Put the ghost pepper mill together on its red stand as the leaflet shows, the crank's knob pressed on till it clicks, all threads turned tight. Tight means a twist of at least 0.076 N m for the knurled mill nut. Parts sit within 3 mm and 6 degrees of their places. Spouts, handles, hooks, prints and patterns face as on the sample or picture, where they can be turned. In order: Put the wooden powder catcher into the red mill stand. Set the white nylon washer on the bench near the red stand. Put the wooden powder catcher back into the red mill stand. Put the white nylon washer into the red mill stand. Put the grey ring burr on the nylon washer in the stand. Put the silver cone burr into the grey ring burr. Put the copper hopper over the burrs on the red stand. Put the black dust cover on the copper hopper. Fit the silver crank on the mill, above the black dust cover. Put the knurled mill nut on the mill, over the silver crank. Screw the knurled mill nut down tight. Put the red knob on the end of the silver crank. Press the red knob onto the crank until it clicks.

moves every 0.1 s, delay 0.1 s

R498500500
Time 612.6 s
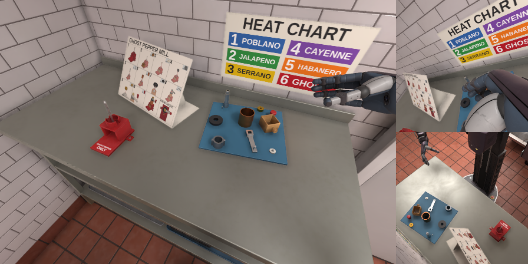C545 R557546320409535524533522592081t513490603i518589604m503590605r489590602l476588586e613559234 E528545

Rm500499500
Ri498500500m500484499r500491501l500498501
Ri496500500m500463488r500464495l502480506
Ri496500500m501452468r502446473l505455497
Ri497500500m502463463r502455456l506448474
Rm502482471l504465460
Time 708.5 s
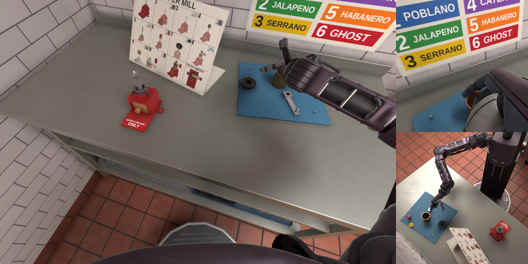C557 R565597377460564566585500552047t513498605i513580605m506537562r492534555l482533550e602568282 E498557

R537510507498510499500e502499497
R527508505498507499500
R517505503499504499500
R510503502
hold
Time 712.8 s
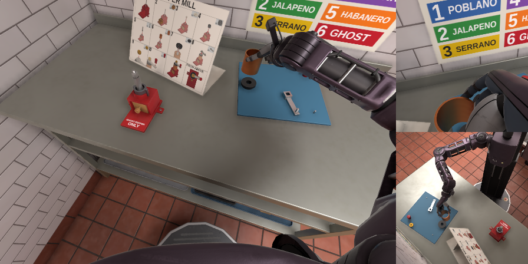C557 R543588378442567547567507574036t513507604i513572605m506538553r492534548l482534543e598564289 E498557

R446481486499484500500
R446482487500485500500e484491517
R446483488501486500500
R446484488501486500500
R445484487501486500500
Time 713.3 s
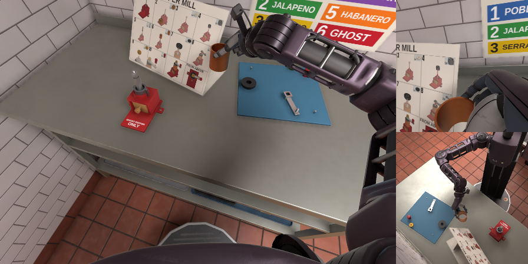C557 R515579371432567529545507589036t513507604i513572605m506538553r492535547l482535542e590560298 E498557

R444485488501487500500
R444486489501488500500e470494519
R443488489502488500500e466493519
R444489490503489500500e466492517
R443492490503489500500
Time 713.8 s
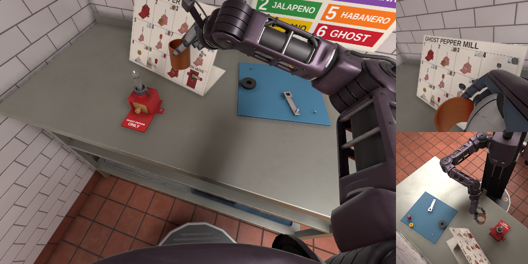C557 R483571365427567514522504597036t513507604i513572605m506538553r492535547l482535542e571557310 E498557

R443495490502490499500
R447502491502491500500
R454510492502493500500
R466520494502495500500
R478530496e485517500
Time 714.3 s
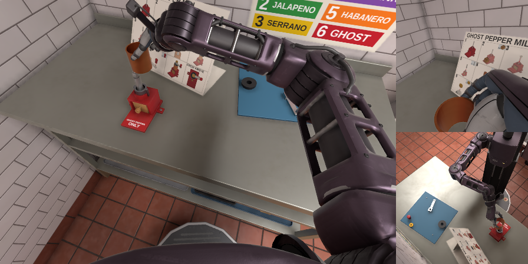C557 R460573361426567505508501600036t513507604i513572605m506538553r492535547l482535542e555558314 E498557

R489533498e493518498
R496530498e498518497
R499524498e500515497
R500514499
R500507499
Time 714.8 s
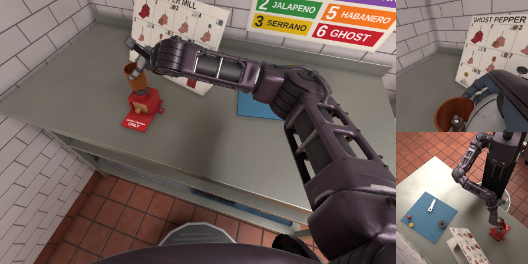C557 R456588361426567505507500600036t513507604i513572605m506538553r492535547l482535542e550567314 E498557

hold
hold
hold
hold
R498500498
R497501497
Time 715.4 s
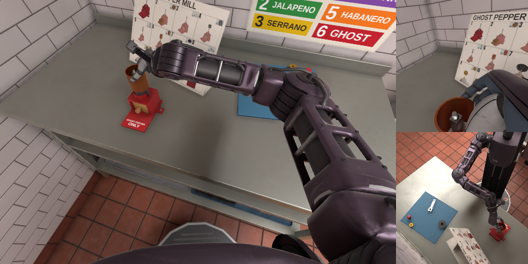C557 R456589361426567505507500600036t513507604i513572605m506538553r492535547l482535542e550568313 E498557

R498502497500499499500
R499503498
R499506499500500500500
R499510499
R499513499
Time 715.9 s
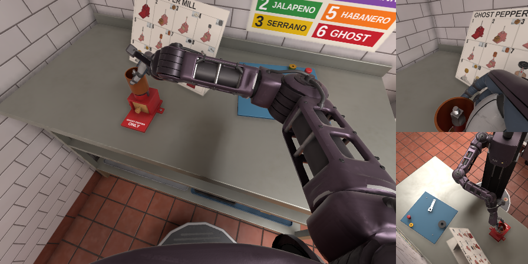C557 R455592360426567504506500600036t513507604i513572605m506538553r492535547l482535542e550569313 E498557

R499515499
R499513499
R500508499
R500504498
hold
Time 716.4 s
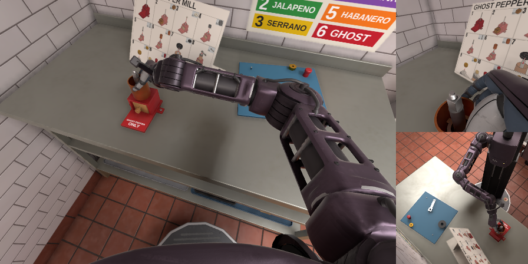C557 R455598360426567505506500600035t513507604i513572605m506538553r492535547l482535542e550574312 E498557

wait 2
Rt500507500i500494500
R499498500t500501500i500500501
R499497500t500498500i500502500
R501495499t500496500i500504500
R506490500500501500500t500492500i500507500m500499502r500500501l500500501
R513485502500503500500t500492500m500500505r500499505l500498504e511489502
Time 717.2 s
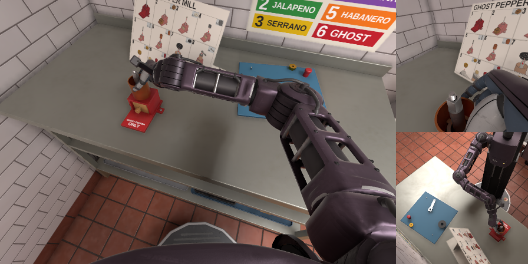C557 R455597360426567505506500600039t512505604i513574605m506538553r492535547l482535542e550573312 E498557

R525483505499506500500t500495500m500500505r500499504l500499503e520488500
R536483508498509501500t500499500m500500505l501499505e528490497
R546488508497512501500i500499500m500500504r500500502e531495494
R552494508497515501500m500499504l500499503e536498490
R554501507498516501500l500499502e536502487
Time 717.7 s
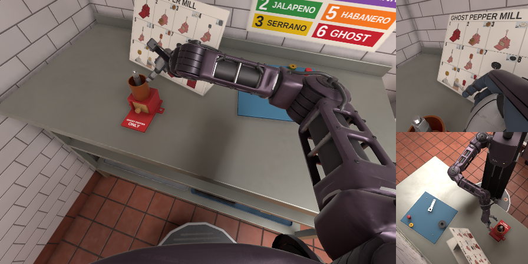C557 R471590364427567512519503598048t512498604i513581606m506537559r492534551l482533548e561569311 E498557

R554506507498515501500r500500502l500500501e534504485
R554510506498515501500l500500501e533506483
R554513506499515500500e531506482
R554515506499515500500r499500502e529506481
R552516506500514500500e527505480
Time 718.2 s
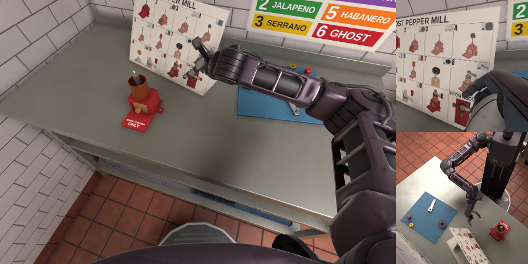C557 R500593368431566530546507589047t512498604i513580606m506536562r492534554l482533550e579571303 E498557

R552517507500513499500r500500501e524504481
R552518507500513498500e522504481
R552518509500513498500e519504482
R551518510501513497500e516503484
R550518511501512496500e513503486
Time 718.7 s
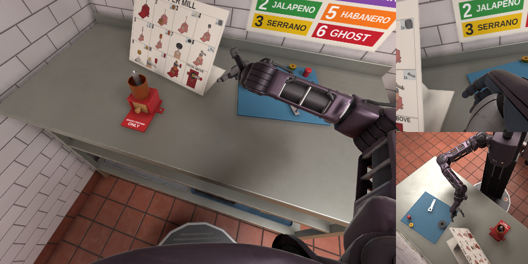C557 R528603373441567546566506575047t512498604i513580606m506536562r492534555l482533550e591573293 E498557

R548518512501511496500e510502489
R543516512501509497500
R534513510501507497500
R523509506501505498500
R512505503
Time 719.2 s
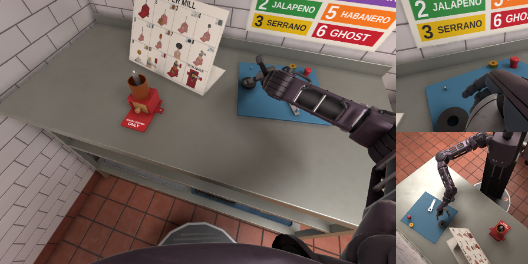C557 R554612380455569556579501562047t512498604i513580606m506536562r492534555l482533550e596575287 E498557

R504501501
R500500500
hold
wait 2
R497502501500500499500t500504500i500498500
R494507504t500509501i500493501m500500498r500500498l501500499
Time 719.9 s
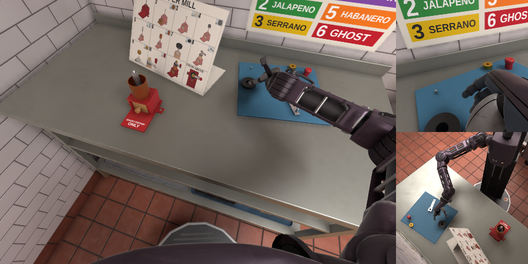C557 R556613380456569557579500561047t512498604i513580606m506536562r492534555l482533550e596575287 E498557

R491514508t500503500i500499500m499500500r499500500l501500500
R489518511t500498500i500502500m500500501
R490518510i500504499r500500501l500500501
R492516507
R495511503
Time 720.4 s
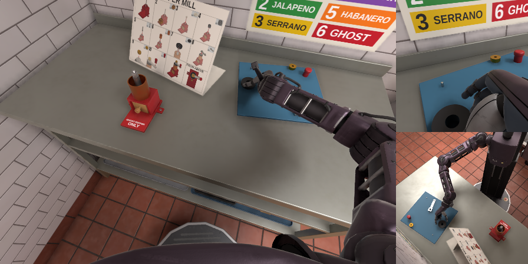C557 R552621385456570557579500561045t512500605i513579606m505536563r491534555l482533550e589580291 E498557

R498506501
hold
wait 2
Rt500504500i500495500
hold
Rt500504500i500495500
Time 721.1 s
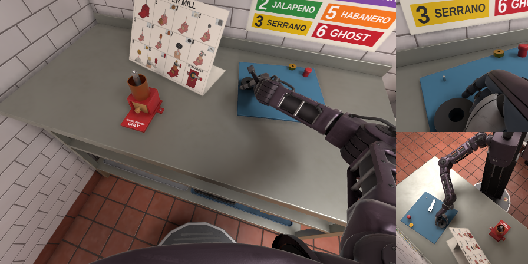C557 R551624386456570557579500561042t512502605i513576605m506536563r492534555l482533550e588581291 E498557

Rt500504500i500495500
Rt500504500i500495500
Ri500495500
Rt501500500i500499500
Rt501504500i501494500m500500499r500500499l500500499
Rt501510500i501490500m500500497r500500497l500500498
Rt500513500i501488500l501500498
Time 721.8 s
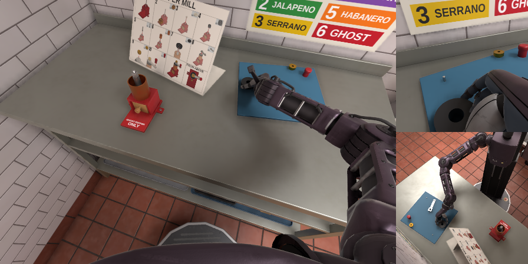C557 R551624386456570557579500561036t513505605i513571605m506536562r492534555l482533550e588581291 E498557

R499498498m500500497l501500498
R499496498t500513500i500487499m500500497r500500498l501501498e502495501
R499492499r500500498
R498487499t501512499m500500497r500500498l500500498
R494481498500499500500
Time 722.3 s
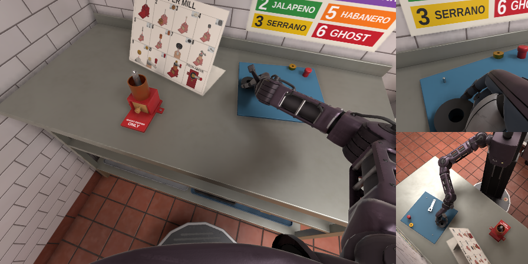C557 R551622386456570557579500561035t512506605i512570606m506537558r492534552l483533547e588580292 E498557

R488475498500497499500i502487499m500500497r500500498l500500498
R479471495500494498500
R469468492499490497500
R462466488499487497500m500501498r500501498l500501498e499484508
R458466484500485497500e499483508
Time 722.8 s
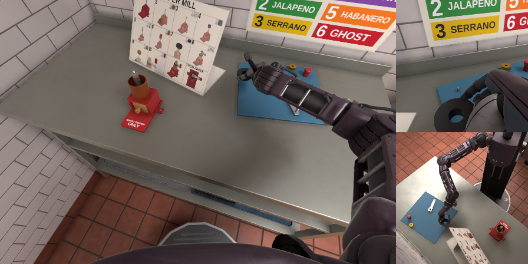C557 R543610384454571553574498567035t512506604i513570606m506537555r492534549l482533545e589575293 E498557

R456468481500484498500e497485508
R455470480500483498500e496486508
R453472479500483498500r499501499l500501500e494486509
R452474479500483499500
R451476480500482500500
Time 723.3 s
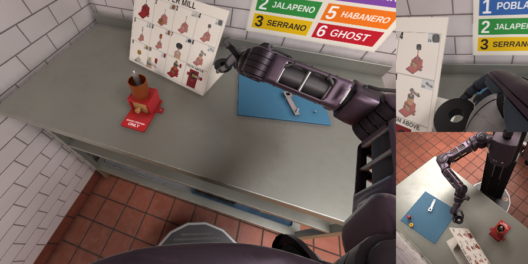C557 R520594375444573538552495585035t512506604i513570606m506538553r492535547l482534543e587567298 E498557

R450479481500482500500
R448481483500482501500e482490514
R447483485500482501500
R445487487499481502500
R444490490498481502500
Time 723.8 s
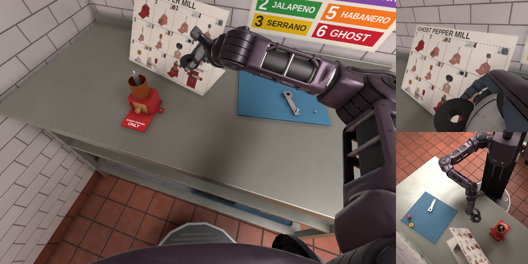C557 R490583364434573516519496598035t512506604i513570606m506538553r491536547l482535543e575562307 E498557

R444493493498481502500e466494515
R444497495499482502500e463494514
R449501497499484503500e462497512
R456504498498487502500e467500508
R468505499499491501500e474501505
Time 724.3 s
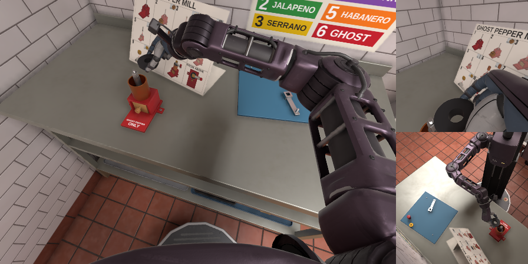C557 R465581361430571493489499599035t512506604i513570606m506538553r491536547l482535543e560560313 E498557

R480504499500495501500
R491502499500498501500
hold
hold
hold
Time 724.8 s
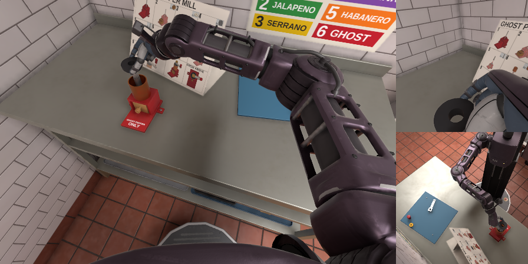C557 R455582361429569486480500598035t512506604i513570606m506538553r491536547l482535543e552560315 E498557

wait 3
Rt502513500
hold
hold
R499503498
R499507498
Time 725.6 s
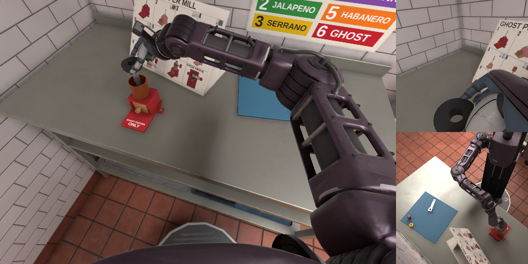C557 R456583361429569486480500598035t513506605i513570606m506538553r491536547l482535543e552561315 E498557

R498510498
R498512499
R499513499
R499513499
R499513499
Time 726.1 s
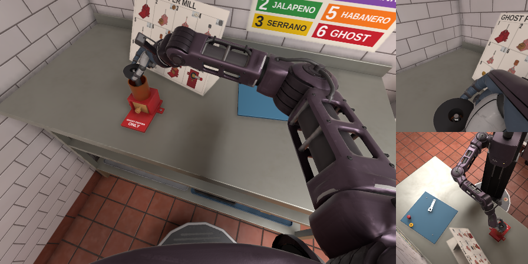C557 R455589361429569486480500598035t513506605i513570606m506538553r491536547l482535543e551564314 E498557

R499513498
R500512498500500499500
R500510499
R499507499
R498505499
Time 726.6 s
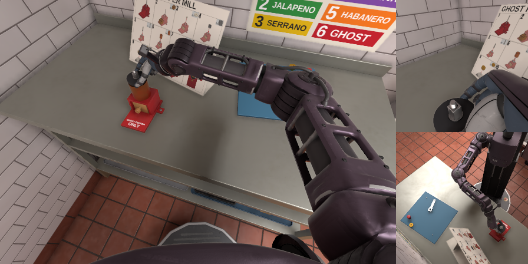C557 R455595361430570486480500598035t513506605i513570606m506538553r491536547l482535543e551568313 E498557

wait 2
Rt500510499i500491499
R499499499t500503500i500497500
R500498499t500499500i500501500
R501496499t500497500i500503500
R504491499500501500500t500495500i500505500
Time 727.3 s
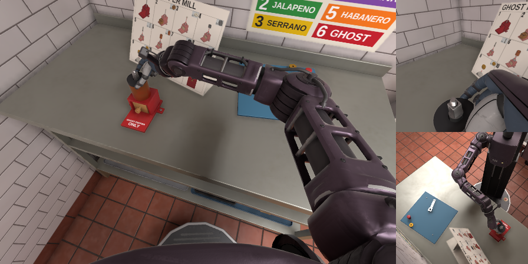C557 R455596361430570486480500598037t513505605i513571606m506538553r491536547l482535543e551568313 E498557

R508485498499503499500t500492500i500509500m500499504r500500503l500498502e508490501
R516478498499506498500t500496500i500507500m500499506r500499503l500499502e514484501
R524474498499509497500m500499507r500498506l500498505
R534473497499513496500m500500505r500500504l500499503
R542474497498517496500m500500504r500500503l500500501
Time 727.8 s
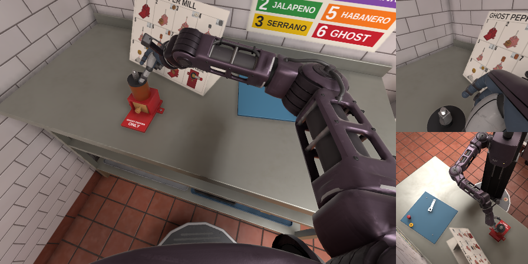C557 R462587361431571491488502599047t513498605i513580606m506536558r491535550l481534545e557563313 E498557

R549480496499519496500r500500502l501500501
R551487496500518496500r500500502e534489489
R550495497500518496500e531493488
R547501499501517497500r500500501l500500501e528498487
R538505500501514498500l500500501e523502488
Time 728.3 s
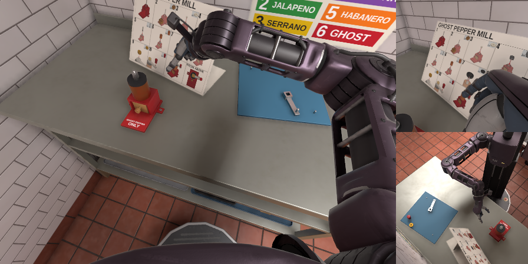C557 R487579360436576512521503598047t513499605i513580606m506536562r491535554l482533548e573557309 E498557

R529506500501510498500r500499501l500500501e518502490
R518505500501506498500l500500501e510501494
R509504500500503499500
R503501500500501500500
R500500500
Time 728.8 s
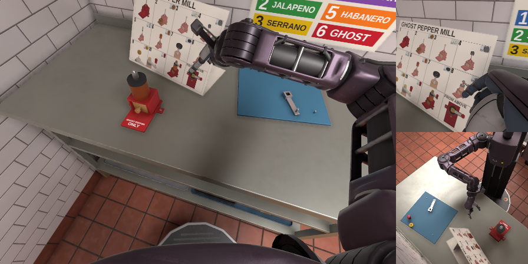C557 R501581361441577523536500593047t513499605i513580606m506536562r491534556l482533549e581558304 E498557

hold
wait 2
R500500499
R507504501499504499500
R526516508496512498500e509494495
R553531514493522496500e516492490
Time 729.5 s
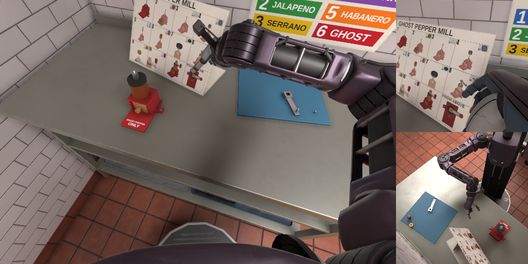C557 R503582361441577524538501592047t513499605i513580606m506536562r491534556l482533550e582558304 E498557

R582542517491532495500e525489483
R607547512491540494500e529490478
R621545502493545493500e531489474
R622539490495545493500e527490475
R609530482497540493500e524491475
